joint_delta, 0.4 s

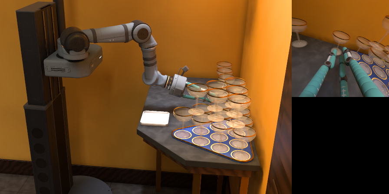R joints 65 -97 80 93 54 -80 139, 710 57 83, 96 4 -28, 26 -49 83, 25. Torso joints 818. Base. Camera 672 -1604 801, -15 90 -40, 99 17 1

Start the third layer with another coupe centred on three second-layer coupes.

R487511506486500510492500 B500500500
